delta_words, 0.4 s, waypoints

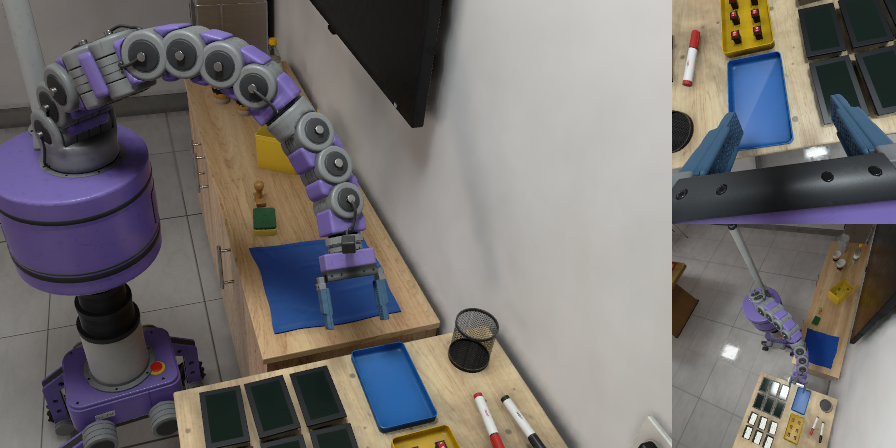R 78 840 796, 19 71 -68, -96 -1 -28, 94. Base. Camera 966, 3 62 79, 100 -5 0

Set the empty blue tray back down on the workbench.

done
